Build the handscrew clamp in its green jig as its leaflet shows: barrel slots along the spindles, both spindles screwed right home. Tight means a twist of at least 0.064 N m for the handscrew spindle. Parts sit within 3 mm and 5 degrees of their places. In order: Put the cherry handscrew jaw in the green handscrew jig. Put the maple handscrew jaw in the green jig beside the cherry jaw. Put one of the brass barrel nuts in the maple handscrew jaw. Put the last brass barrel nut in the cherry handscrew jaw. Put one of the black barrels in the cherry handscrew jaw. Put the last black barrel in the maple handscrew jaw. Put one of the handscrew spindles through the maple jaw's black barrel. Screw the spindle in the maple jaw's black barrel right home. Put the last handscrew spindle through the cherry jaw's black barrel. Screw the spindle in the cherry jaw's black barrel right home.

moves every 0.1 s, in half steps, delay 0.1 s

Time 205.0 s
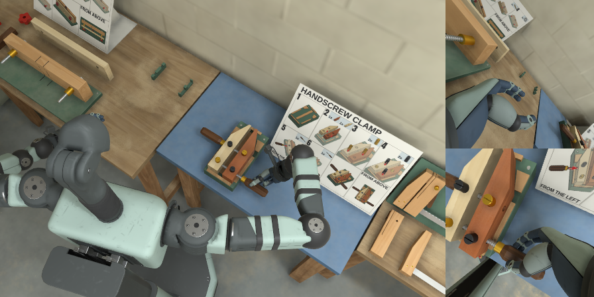C566 R529828365417541463527589538023t512520605i520556604m506556605r492536547e561762314 L396813413600500506506464407040t513487604i520435605m506434605r492466555e311771339

R499506502472500521500t503516496m499493498e492488570
R499504502475500518500i499493499
R499502502482500512500
Rt503514497i499494499
Rt503513497i499495498m500494498
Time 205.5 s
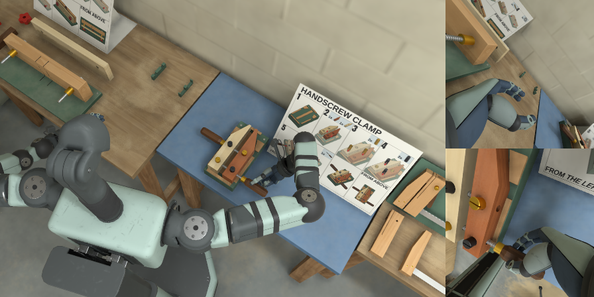C566 R529829366412522457515597519023t512520605i520555605m505556605r492536547e559760328 L396813413600500506506464407040t513487604i520435605m506434605r492466555e311771339

Rt503511498i500496499m500495499
Rt503510498m500496499
R500500500500500500500i500496499
hold
Rt503509498
Ri499497499
Rt501504499i500498499m500498499 L505498498504502502500t500504500i500496500m500497500
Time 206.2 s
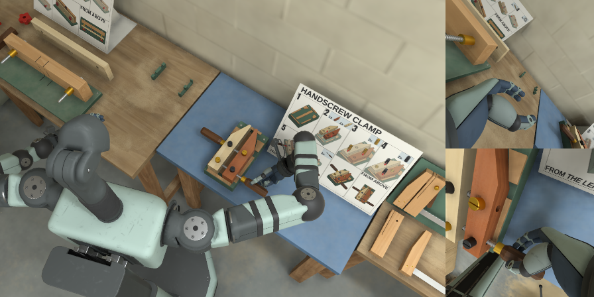C566 R529829366412522457515597519024t512519605i520556605m505556605r492536547e559760329 L396813413600500506506464407040t513487604i520435605m506434605r492466555e311771339

Rt500501500i501500500m500500501 L515496495509506504500m500496500
R505498493500504500500t500499500i500501500m500501500e503492493 L526496494514512508500
R517498481498510504500m500501500e503488482 L538494492519518510500
R523500471497516507500t500499500i500501500m500501499e507492473 L546492489524520515500
R527500468495520507500i500501500m500501500e504496469 L551490487526522515500
